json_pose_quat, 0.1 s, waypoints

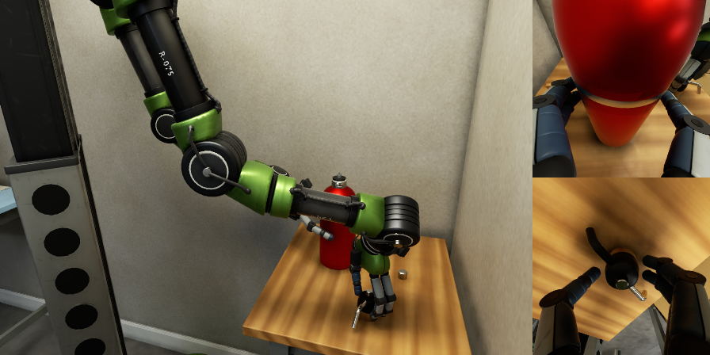R 455 -377 817, 0 0 -100, -11 -99 0, 58, tips 0 -38 145, 12 37 147, -12 37 147. L 514 -168 891, 59 -73 -34, -78 -63 0, 111, tips 0 65 145, 12 -63 147, -12 -63 147. Base. Camera 1 -871 1333, 39 86 -33, 91 -42 -4
{"right": {"position": [0.455, -0.377, 0.817], "rotation": [0.002, -0.998, 0.057, -0.001], "gripper": 0.058, "thumb": [0.000, -0.038, 0.145], "index": [0.012, 0.037, 0.147], "middle": [-0.012, 0.037, 0.147]}, "left": {"position": [0.514, -0.168, 0.891], "rotation": [0.246, 0.740, -0.353, 0.517], "gripper": 0.111, "thumb": [0.000, 0.065, 0.145], "index": [0.012, -0.063, 0.147], "middle": [-0.012, -0.063, 0.147]}, "base": [0.000, 0.000, 0.000]}

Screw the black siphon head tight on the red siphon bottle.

{"right": {"rotation": [0.003, -0.998, 0.055, -0.002], "gripper": 0.050, "thumb": [0.000, -0.030, 0.145], "index": [0.012, 0.029, 0.147], "middle": [-0.012, 0.029, 0.147]}, "left": {"position": [0.513, -0.168, 0.891], "rotation": [0.243, 0.744, -0.349, 0.515], "gripper": 0.102, "thumb": [0.000, 0.056, 0.145], "index": [0.012, -0.055, 0.147], "middle": [-0.012, -0.055, 0.147]}}
